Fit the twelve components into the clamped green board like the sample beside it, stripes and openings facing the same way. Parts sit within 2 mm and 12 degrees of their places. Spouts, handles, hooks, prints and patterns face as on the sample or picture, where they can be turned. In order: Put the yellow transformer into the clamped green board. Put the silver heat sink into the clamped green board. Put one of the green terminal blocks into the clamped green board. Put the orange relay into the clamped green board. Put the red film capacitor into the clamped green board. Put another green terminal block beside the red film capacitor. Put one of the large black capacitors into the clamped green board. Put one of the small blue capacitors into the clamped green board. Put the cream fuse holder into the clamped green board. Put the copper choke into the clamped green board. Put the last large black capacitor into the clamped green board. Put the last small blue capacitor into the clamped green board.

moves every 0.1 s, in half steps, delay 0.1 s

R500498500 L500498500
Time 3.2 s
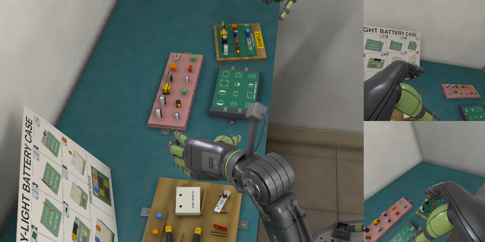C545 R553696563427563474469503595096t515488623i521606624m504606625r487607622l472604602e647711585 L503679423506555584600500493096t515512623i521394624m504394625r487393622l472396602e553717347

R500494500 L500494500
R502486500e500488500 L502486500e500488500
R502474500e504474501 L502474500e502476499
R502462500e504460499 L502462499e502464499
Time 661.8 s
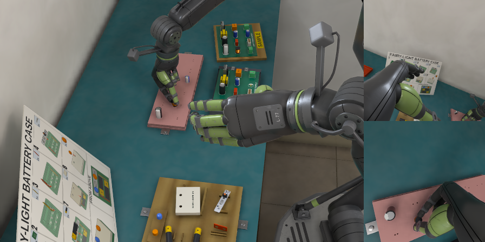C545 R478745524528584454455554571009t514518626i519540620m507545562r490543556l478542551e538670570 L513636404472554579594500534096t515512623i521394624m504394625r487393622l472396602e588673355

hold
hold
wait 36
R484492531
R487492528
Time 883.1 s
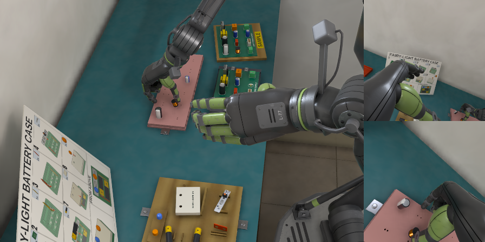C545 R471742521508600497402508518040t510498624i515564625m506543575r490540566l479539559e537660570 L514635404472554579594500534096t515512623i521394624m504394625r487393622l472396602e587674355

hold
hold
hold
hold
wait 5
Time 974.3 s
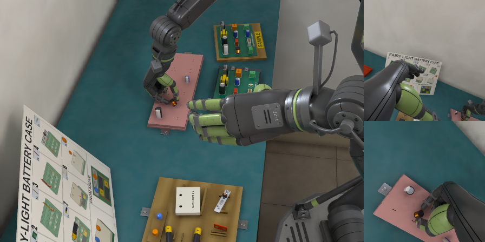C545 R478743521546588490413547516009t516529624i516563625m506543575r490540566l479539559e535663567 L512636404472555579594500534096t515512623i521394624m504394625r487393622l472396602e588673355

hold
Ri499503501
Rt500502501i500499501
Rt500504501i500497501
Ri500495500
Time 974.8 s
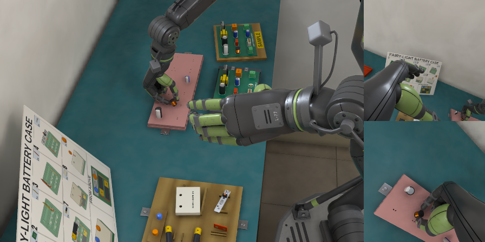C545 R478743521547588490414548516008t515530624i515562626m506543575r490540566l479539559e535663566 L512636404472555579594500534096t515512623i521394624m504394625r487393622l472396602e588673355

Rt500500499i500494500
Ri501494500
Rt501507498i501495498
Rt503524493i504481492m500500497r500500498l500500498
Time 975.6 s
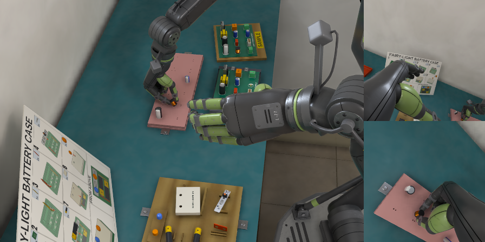C545 R478743521547588490414548516001t515534624i517556625m506543572r490540563l479539557e535664566 L512636404472555579594500534096t515512623i521394624m504394625r487393622l472396602e588673355

Rt506540479m500500497l501501498
R497498503499500496500m500500497r500500497l501501498
R495500505497500489500
R491500504498500485500m500500497r500501497l500500498
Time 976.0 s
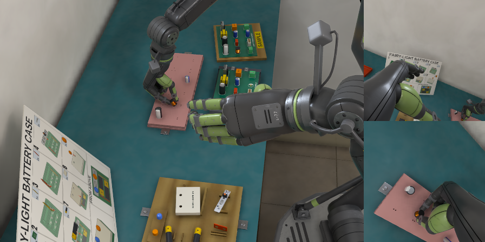C545 R478743521548587490414549516001t514533624i516556625m506544568r490540561l479540555e535664565 L512636404472555579594500534096t515512623i521394624m504394625r487393622l472396602e588673355

R491500504498500485500
R491498504498500491500t507542478i508464477m500500497r500501498l500500498
hold
Ri507466479m500501498r500501498l500501499
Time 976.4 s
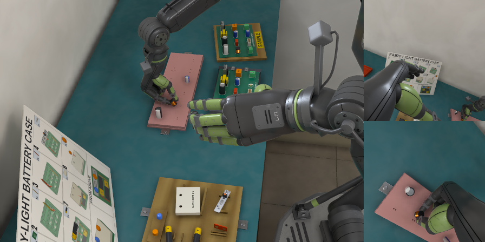C545 R478743521557581488420558515002t514532625i516554625m506544565r490541558l479540552e534667560 L512636404472555579594500534096t515512623i521394624m504394625r487393622l472396602e588673355

hold
hold
R493496504499500498500m500501499r499502499l500501499
R491498504499500496500
R488498505499502496500
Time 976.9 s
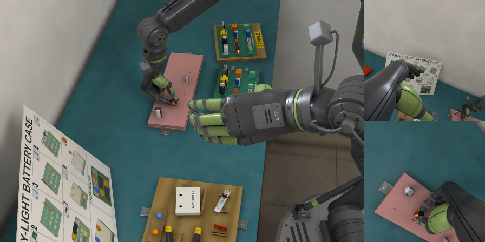C545 R478743521558580488421560514003t514531625i517554625m507545563r490543556l478542551e533668560 L512636404472555579594500534096t515512623i521394624m504394625r487393622l472396602e588673355

R488498505499502496500
R488498505499500498500
hold
R491496504t508545476i507469480
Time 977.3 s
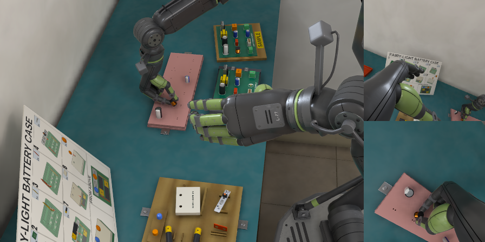C545 R477744521561578488423562514004t514530625i517552624m507546563r490543555l478542551e533669556 L512636404472555579594500534096t515512623i521394624m504394625r487393622l472396602e588673355

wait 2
R488496505
R486496505
R484496506i507470481
R484496506499502504500
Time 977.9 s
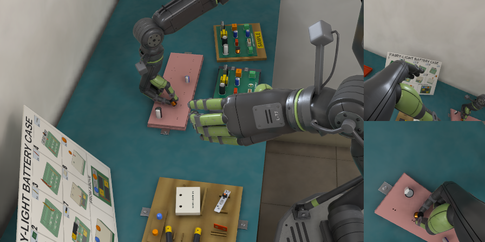C545 R477744521561578488423563514004t515529625i517552624m507546563r490543555l478542551e533670556 L512636404472555579594500534096t515512623i521394624m504394625r487393622l472396602e588673355

R484496506t506546477i507468479
hold
hold
R484494506
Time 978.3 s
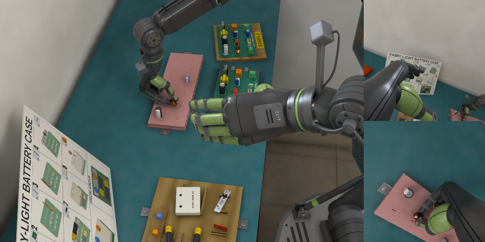C545 R477744521561578487423562514005t514528625i517551624m507546563r490543555l478542551e533670556 L513636404472555579594500534096t515512623i521394624m504394625r487393622l472396602e588673355

R482494506
R482494508
R482494508
hold
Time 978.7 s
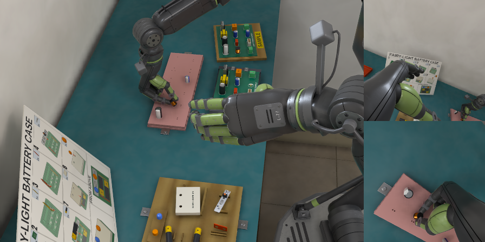C545 R477744521561578488423563514005t514527626i517550623m507546563r490543555l478542551e532670555 L513636404472555579594500534096t515512623i521394624m504394625r487393622l472396602e588673355

hold
R480494507
hold
R480492507500500506500
hold
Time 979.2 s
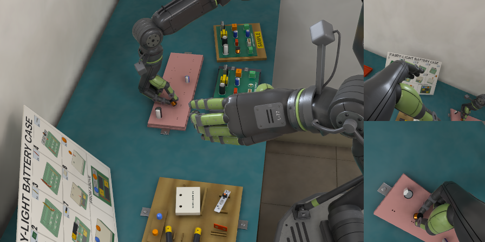C545 R477744521561578488423563514006t514527626i517549623m507546563r490543555l478542551e532670555 L513636404472555579594500534096t515512623i521394624m504394625r487393622l472396602e588673355

hold
hold
hold
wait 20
R478492507500502502500
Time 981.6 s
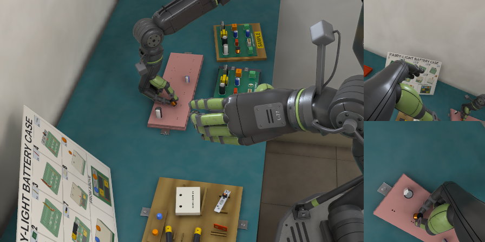C545 R477744521561579488423562514006t514527626i517549623m507546563r490543555l478542551e532670555 L513636404472555579594500534096t515512623i521394624m504394625r487393622l472396602e588673355

hold
R478492507499502504500
hold
hold
hold
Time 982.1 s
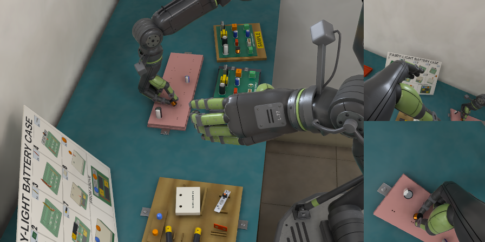C545 R476744521561578488423562514006t514526626i517549623m507546563r490543555l478542551e532670555 L513636404472555579594500534096t515512623i521394624m504394625r487393622l472396602e588673355

hold
hold
hold
hold
hold
R480492507
hold
hold
hold
hold
hold
hold
hold
hold
hold
hold
hold
hold
R480494507
hold
hold
hold
hold
R482496508
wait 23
R480498507500502502500
R480500507498502500500
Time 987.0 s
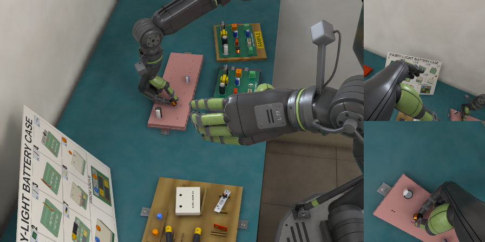C545 R477744522561578488423562514006t514526626i517548623m507546563r490543555l478542551e532670555 L513636404472555579594500534096t515512623i521394624m504394625r487393622l472396602e588673355

R480500507
R479500509500500500500
R479500509500500500500
hold
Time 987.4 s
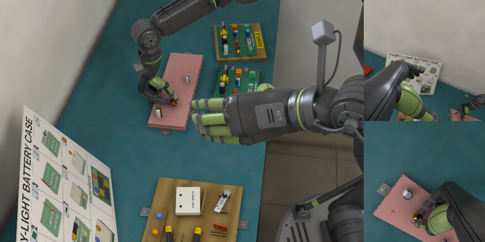C545 R476745522563577487424564513007t514525626i518547622m507546563r490543555l478542551e532672552 L513636404472555579594500534096t515512623i521394624m504394625r487393622l472396602e588673355

Rt507551476
Ri506474481
hold
R480500507500502502500
hold
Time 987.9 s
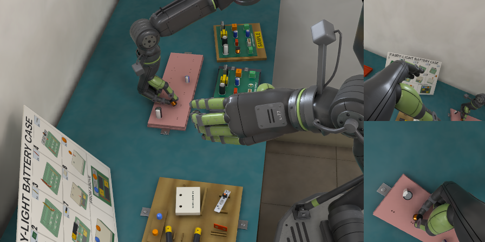C545 R476745522563576487425565513007t514524626i518547622m507546563r490543555l478542551e532672551 L513636404472555579594500534096t515512623i521394624m504394625r487393622l472396602e588673355

R477502509500502500500
hold
hold
Ri505476483
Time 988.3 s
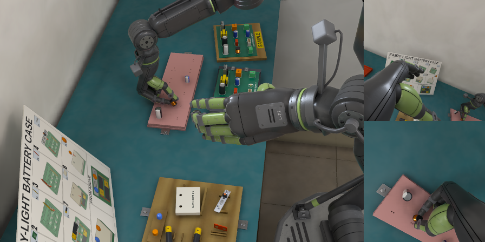C545 R476745522565575487426566513008t514522626i518544621m507546563r490543555l478542551e532673548 L513636404472554579594500534096t515512623i521394624m504394625r487393622l472396602e588673355

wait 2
R479500509
hold
R479502509i505477483
hold
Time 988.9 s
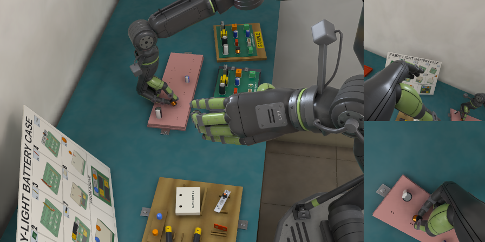C545 R476745522565575487426566513008t514522626i518544621m507546563r490543555l478542551e532673548 L513636404472555579594500534096t515512623i521394624m504394625r487393622l472396602e588673355

Rt507554475
hold
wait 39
R484498508
R488496507
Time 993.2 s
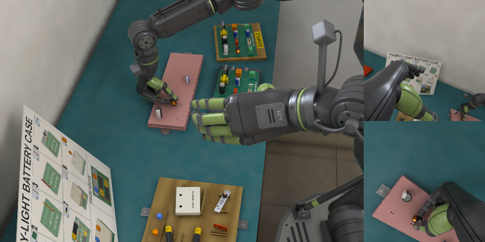C545 R476745522565575487426566513008t513521626i518543620m507546563r490543555l478542551e532674548 L513636404472554579594500534096t515512623i521394624m504394625r487393622l472396602e588673355

R492494506
R497492505
hold
R495494505t508552476i506475482
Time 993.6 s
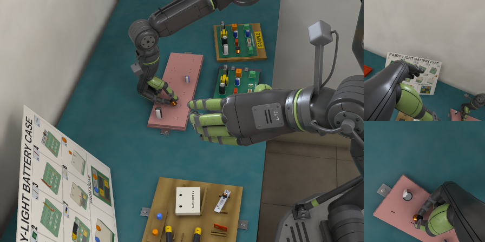C545 R476745521564576487426565514007t513523626i518545621m507546563r490543555l478542551e532672551 L512636404472555579594500534096t515512623i521394624m504394625r487393622l472396602e588673355

hold
hold
R497498505t505539486i505480487
R499500506500500500500t501514497i501493496
Rt500499500i500501500
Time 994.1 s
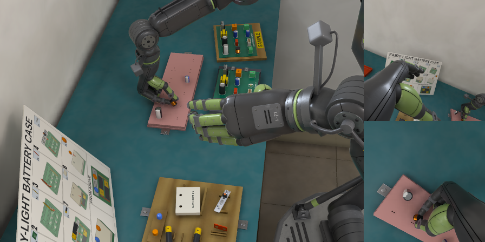C545 R476745521564576487426565514007t513523626i518545621m507546563r490543555l478542551e532672552 L512636404472555579594500534096t515512623i521394624m504394625r487393622l472396602e588673355

Rt500497499i500503500
R501496504501500504500t500496499i499505500e501486511
R505492503503500511500t501503499i498513503m500498504r500498504l500498503
R510488502504500517500t502508499i498514504m500497505l501497504
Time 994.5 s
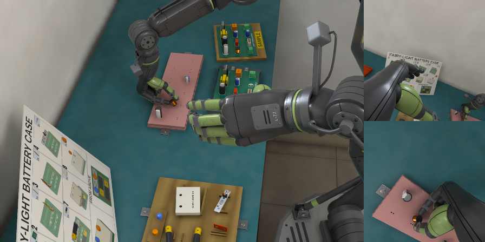C545 R476745522563576487425565514014t513518625i518548621m507546563r490543555l478542551e532671553 L512636404472555579594500534096t515512623i521394624m504394625r487393622l472396602e588673355

R512486501504500526500t501510499i498512503m500499505r500498507l500499504
R514486501504500532500i498510502m500500503r500500504l501499502
R514484501506500534500t500506500i498509502m500500502r500500502l500500502
R513486499505500536500t501505500i499507502m500500502r500500502
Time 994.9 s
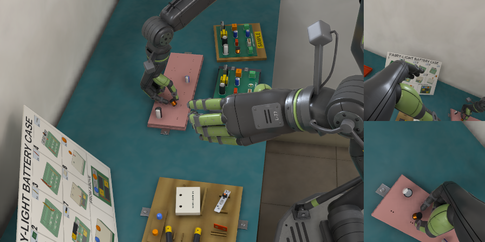C545 R477743522549587490415550516011t515526625i516561624m507544568r490541562l478540555e535663564 L512636404472555579594500534096t515512623i521394624m504394625r487393622l472396602e588674355

R509490498505500536500t501502500i500501500m500500502r500500502l500500502
R508492500507500537500i500498500m500500502e511474521
R508492500507502537500m500500502r500500502l501500502e509476515
R506492500505500536500m500500502
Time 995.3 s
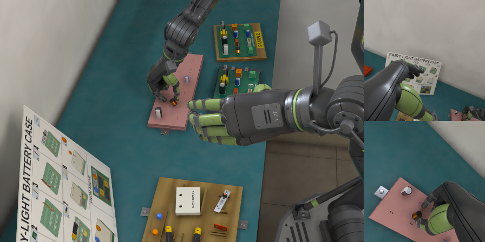C545 R478741522524597495405524518010t515529625i515566626m507543571r490541564l478540557e538657572 L512636404472555579594500534096t515512623i521394624m504394625r487393622l472396602e588674355

R506494500507500537500m499500502l501500502
R508492500507500537500m499500502r500499501
R508492500505500536500m500500502
R508494500505500538500
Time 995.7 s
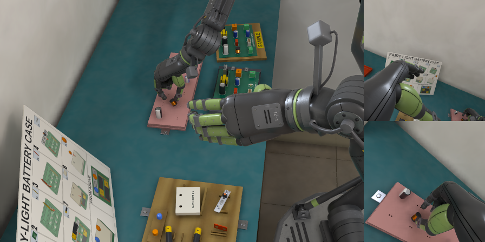C545 R478740521500600499402500519010t515529624i515564626m506543573r490541565l479540559e539656575 L512636404472555579594500534096t515512623i521394624m504394625r487393622l472396602e588674355

R508494500507500539500
R509494498507500537500e503542503
R509494498507502537500e501542502
R508496500506502534500e498534493
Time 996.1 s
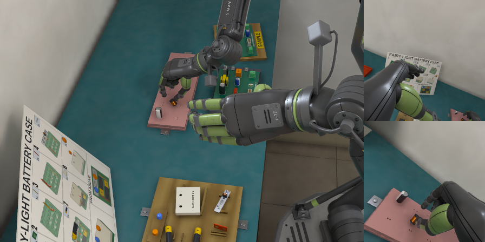C545 R479739521470595505407469518009t515529624i515564626m507543574r490540566l479540559e540662577 L512636404472555579594500534096t515512623i521394624m504394625r487393622l472396602e588674355

R506496500505500530500
R506498500503498521500
R506498500502500515500e502522500
R504498501502500509500
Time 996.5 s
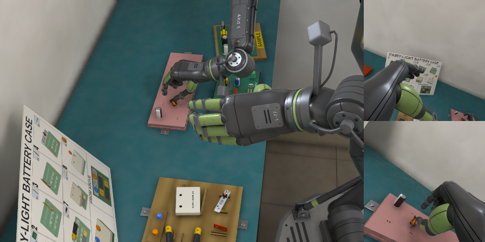C545 R479738521450586508415450517009t515529624i515564626m507543574r490540566l479540559e540668576 L512636404472555579594500534096t515512623i521394624m504394625r487393622l472396602e588673355

hold
hold
hold
hold
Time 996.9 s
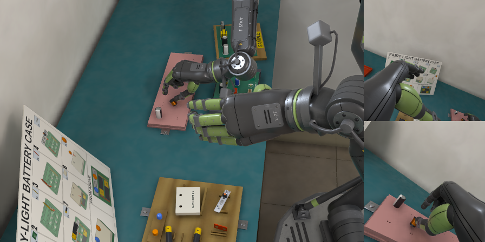C545 R480738521447584509417446517009t515529624i515564626m507543574r490540566l479540559e540670576 L512636404472555579594500534096t515512623i521394624m504394625r487393622l472396602e588673355

R501500502
R500502502
hold
R500502502t499500500
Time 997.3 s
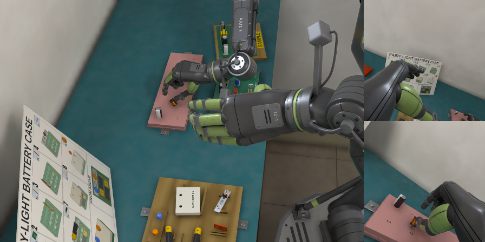C545 R479738521447584509417446517009t515530624i515564626m507543574r490540566l479540559e540670576 L512636404472555579594500534096t515512623i521394624m504394625r487393622l472396602e588673355

R498504501
hold
R497504503
R495506505t501499500
hold
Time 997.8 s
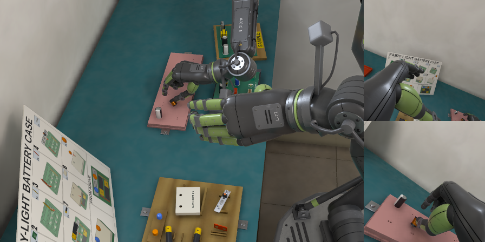C545 R479738521447584509417446517009t514530624i515564626m507543574r490540566l479540559e540670575 L512636404472555579594500534096t515512623i521394624m504394625r487393622l472396602e588674355

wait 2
R495506505t502500501
hold
R492508506
R490508506
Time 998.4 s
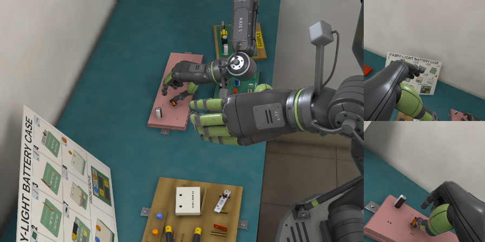C545 R479738521447585509417447517010t514529624i515564626m507543574r490540566l479540559e540670575 L513636404472555579594500534096t515512623i521394624m504394625r487393622l472396602e588674355

hold
R492510506t503501500
Rt503502500
hold
R492510506t503502500
R490510506
R490512508t504503500
R488512507
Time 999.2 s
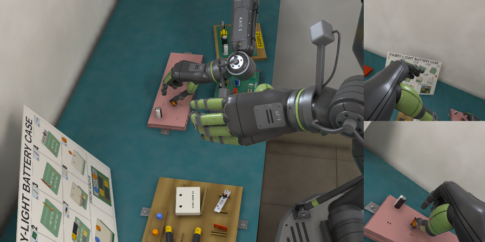C545 R479738521448585509417447516011t514528625i515564626m507543574r490540566l479540559e540670575 L513636404472555579594500534096t515512623i521394624m504394625r487393622l472396602e588674355

hold
R486512507t504504500
hold
Rt504505499
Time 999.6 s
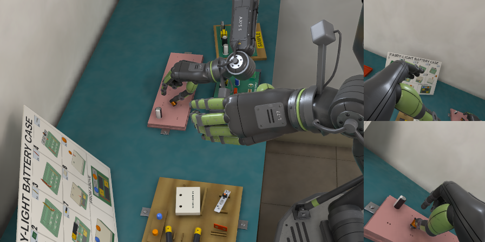C545 R479738521448585509417447516012t514527625i515564626m507543574r490540566l479540559e540670576 L513636404472555579594500534096t515512623i521394624m504394625r487393622l472396602e588674355

R488514507t505506499
Rt505507499
hold
R485514509
R484514508t505508499
R481516510
Rt505509499
hold
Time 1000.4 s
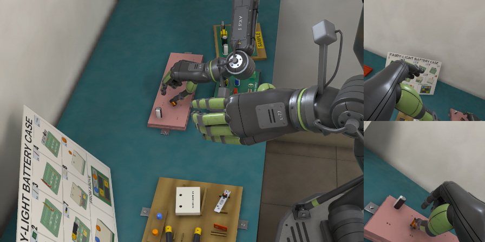C545 R479738521448585508417447516012t514526625i515564626m507543574r490540566l479540559e540670576 L514636404472554579594500534096t515512623i521394624m504394625r487393622l472396602e588673355

Rt505510498
Rt506511498
Rt506512498
R481516510t506512498
Rt506513498
R479516509
R477516509t506514497
Rt506515497
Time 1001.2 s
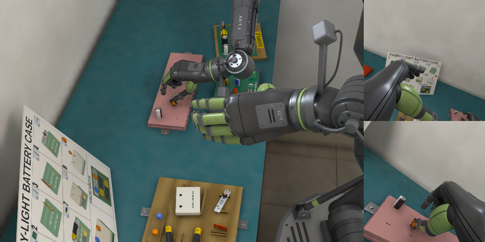C545 R478738521449585508416448516013t514526625i515564626m507543574r490540566l479540559e540670576 L513636404472554579594500534096t515512623i521394624m504394625r487393622l472396602e587674355

R479516511
Rt507516496
Rt507517496
Rt507518496
hold
R477516511t507519496
Rt507520495
R474516512
Rt507521495
Rt507522494
Rt507523494
hold
Rt508524493
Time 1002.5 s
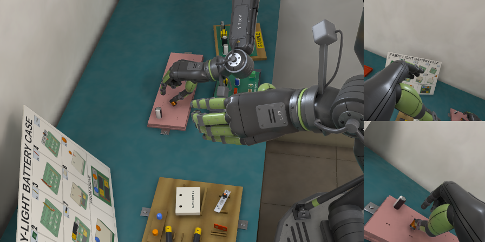C545 R478738521449586508416449516013t514526625i515564626m507543574r490540566l479540559e540670576 L514636404472554579594500534096t515512623i521394624m504394625r487393622l472396602e587674355

R474516512t508525493
hold
R472516514t508526493
Rt508526492
Rt508527492
Rt508528492
Rt508528491
hold
Rt508528491
hold
R470514513t508528491
R469514515
Rt508529491
hold
hold
hold
Rt507529490
hold
hold
hold
Rt507529491
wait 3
Rt506528491
hold
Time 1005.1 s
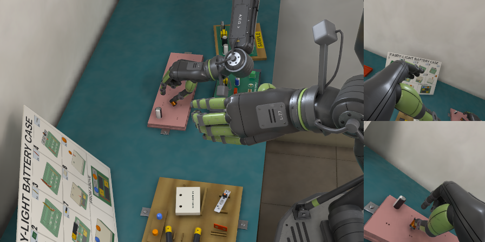C545 R478738521450586508415449516013t515526625i515564626m507543574r490540566l479540559e541670576 L514635404472554579594500534096t515512623i521394624m504394625r487393622l472396602e587674355

hold
hold
hold
hold
hold
hold
hold
Rt506528492
hold
hold
hold
hold
hold
hold
hold
hold
hold
hold
Rt506529491
hold
hold
hold
hold
hold
hold
R471516518
hold
hold
hold
hold
hold
hold
hold
hold
hold
Rt506530491
hold
hold
hold
hold
Rt505530490
hold
hold
hold
hold
hold
hold
R469514517
hold
Rt505529491
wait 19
R468516519
hold
hold
Rt505529491
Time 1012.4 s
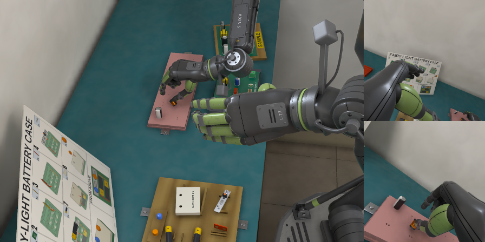C545 R478738521450586507415450516014t514525625i515564626m507543574r490540566l479540559e541669576 L514635404472554579594500534096t515512623i521394624m504394625r487393622l472396602e587674355

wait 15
R473514518
R477510517
R480508516
R484506515
R484504513
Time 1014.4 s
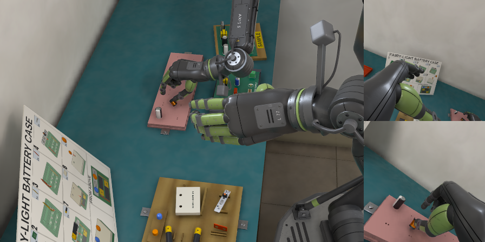C545 R478738521450586508415449516013t516526625i515564626m507543574r490540566l479540559e541670577 L513636404472555579594500534096t515512623i521394624m504394625r487393622l472396602e587674355

R484500513
R483498512
R479500511t502523492
R486502505t499499500
